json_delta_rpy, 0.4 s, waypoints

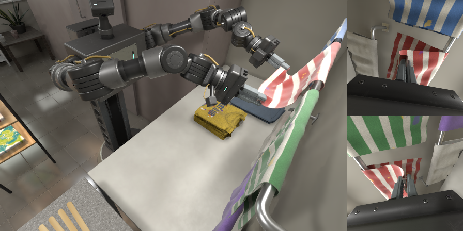R 807 -30 1305, 91 33 -26, -24 -9 -97, 11. L 814 205 1306, 96 -13 -26, 26 -4 97, 2. Base. Camera 852 -518 1649, -41 56 -72, 78 62 4

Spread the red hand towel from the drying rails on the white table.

{"right": {"position": {"x": -65.7, "y": -13.6, "z": 30.0}, "rotation": {"roll": -5.0, "pitch": 14.0, "yaw": 2.7}, "grip": 0.06}, "left": {"position": {"x": -65.7, "y": -13.6, "z": 30.0}, "rotation": {"roll": 2.0, "pitch": 14.7, "yaw": -1.6}, "grip": 0.00}}
